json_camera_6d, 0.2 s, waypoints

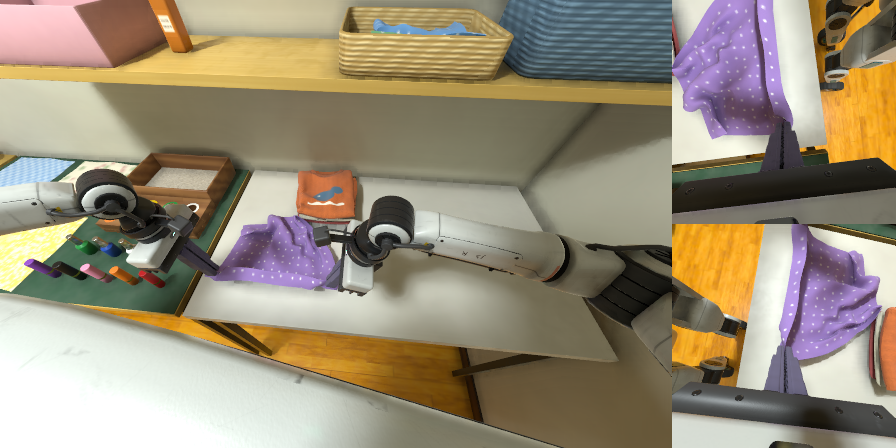R -9 133 523, -34 52 78, 10 -81 58, 2. L -301 109 539, 16 60 79, -11 80 -59, 2. Base. Head 14 52. Camera 1361, 0 -62 -79
{"right": {"position": [-0.009, 0.133, 0.523], "rotation": [-0.936, -0.275, -0.220, 0.101, -0.809, 0.579], "gripper": 0.002}, "left": {"position": [-0.301, 0.109, 0.539], "rotation": [0.982, -0.007, -0.191, -0.108, 0.803, -0.586], "gripper": 0.002}, "base": [0.000, 0.000, 0.000], "head": [0.245, 0.906]}

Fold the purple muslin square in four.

{"right": {"position": [0.015, 0.110, 0.495], "rotation": [-0.947, -0.251, -0.199, 0.099, -0.821, 0.562], "gripper": 0.000}, "left": {"position": [-0.277, 0.086, 0.513], "rotation": [0.979, -0.013, -0.204, -0.107, 0.819, -0.563], "gripper": 0.000}, "base": [0.000, 0.000, 0.000], "head": [0.245, 0.906]}
